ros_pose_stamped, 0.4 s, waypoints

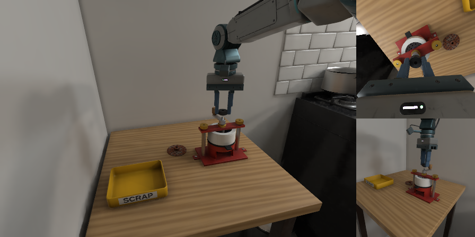R 625 -104 177, -1 0 -100, 38 92 -1, 29. Camera 93 159 407, 90 -18 -41, -22 -98 -4
pose: {position: {x: 0.6248, y: -0.1044, z: 0.1765}, orientation: {x: -0.195, y: -0.981, z: 0.002, w: 0.005}}
gripper: {position: 0.0287}

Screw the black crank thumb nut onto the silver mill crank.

pose: {position: {x: 0.6249, y: -0.1046, z: 0.1646}, orientation: {x: -0.195, y: -0.981, z: 0.002, w: 0.005}}
gripper: {position: 0.0210}
